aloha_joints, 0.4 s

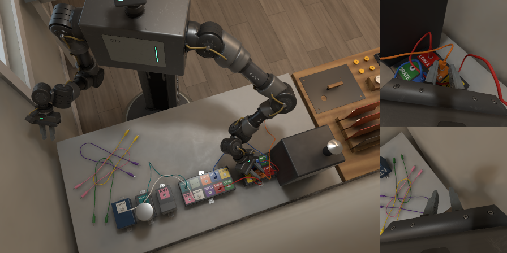R joints -3 1 12 138 60 -101 -68, 410 -380 163, 65 0 -76, 0 -100 0, 26. L joints 29 62 -85 103 46 -89 91, 426 567 67, 36 74 -57, 90 -44 0, 26. Torso joints 844. Base. Camera 741 256 1489, -33 -2 -94, -13 99 2
[0.499, 1.074, -1.483, 1.803, 0.805, -1.545, 1.593, 0.23, -0.050, 0.016, 0.217, 2.403, 1.053, -1.756, -1.189, 0.24, 0.844, 0.000, 0.000, 0.000]

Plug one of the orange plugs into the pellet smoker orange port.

[0.655, 1.096, -1.690, 1.881, 0.774, -1.617, 1.706, 0.24, -0.048, 0.015, 0.220, 2.401, 1.058, -1.757, -1.197, 0.24, 0.844, 0.000, 0.000, 0.000]
